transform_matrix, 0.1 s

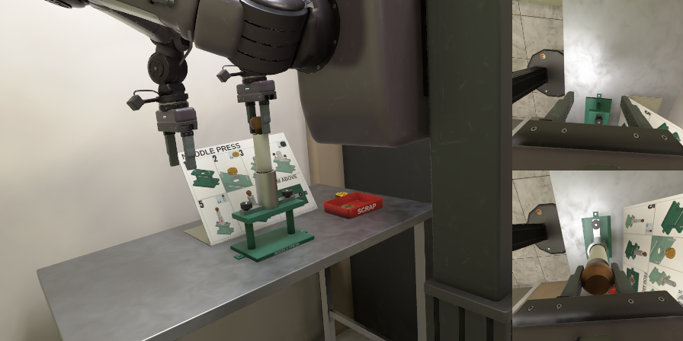R 473 -27 324, 0 0 -100, 100 1 0, 45. L 451 212 284, 1 0 -100, 100 1 1, 80. Base. Camera -367 558 421, 82 -54 -20, -57 -81 -11
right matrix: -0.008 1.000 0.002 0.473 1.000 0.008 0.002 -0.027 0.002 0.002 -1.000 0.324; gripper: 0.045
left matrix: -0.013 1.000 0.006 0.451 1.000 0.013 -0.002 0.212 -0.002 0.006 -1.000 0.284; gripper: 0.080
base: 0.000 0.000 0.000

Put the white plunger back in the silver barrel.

right matrix: -0.009 1.000 0.002 0.473 1.000 0.009 0.002 -0.027 0.002 0.002 -1.000 0.319; gripper: 0.030
left matrix: -0.013 1.000 0.006 0.451 1.000 0.013 -0.003 0.212 -0.003 0.006 -1.000 0.284
